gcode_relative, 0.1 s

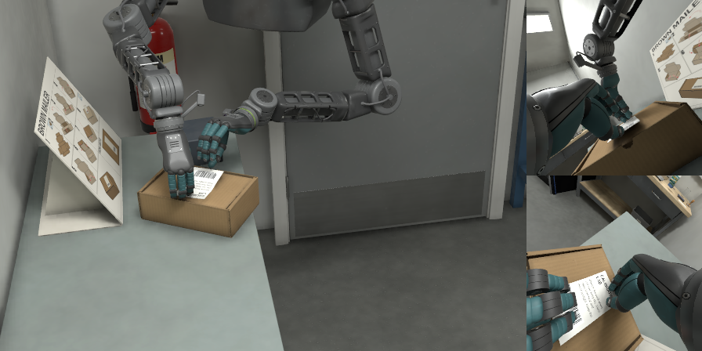R 635 102 910, -16 -14 -98, 74 64 -22, 12, tips 15 33 124, 21 60 125, 4 60 125, -13 61 122. L 535 107 932, 78 -5 -62, -62 5 -79, 30, tips 14 -24 125, 21 -69 125, 4 -70 126, -12 -71 121. Base. Camera 2001 1033 1897, -76 -41 -51, -44 90 -5

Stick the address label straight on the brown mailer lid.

T1 G91 G1 X0.0 Y0.0 Z0.0 A0.0 B0.0 C0.0 S17.2
T2 G91 G1 X-2.9 Y-0.3 Z-0.3 A0.0 B0.0 C0.0 S30.7
